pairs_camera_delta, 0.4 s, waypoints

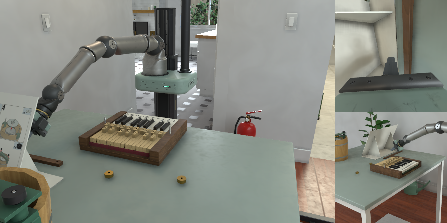R -489 114 889, -30 80 -52, 21 59 78, 0. Base. Camera 464, 0 -94 -34

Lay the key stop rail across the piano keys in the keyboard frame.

position x=+1 y=+27 z=+9 rotation rx=+3.5 ry=+0.4 rz=-1.2
